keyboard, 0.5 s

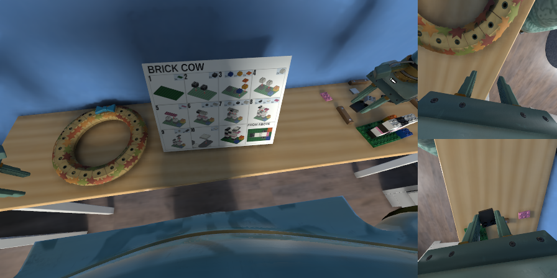R 498 380 332, -4 100 5, -31 -6 95, 32. L -540 440 90, 1 100 1, 28 1 -96, 46. Base. Camera 529, 0 88 47, 100 0 0

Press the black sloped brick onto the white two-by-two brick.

R> d112 r2 s23 x32
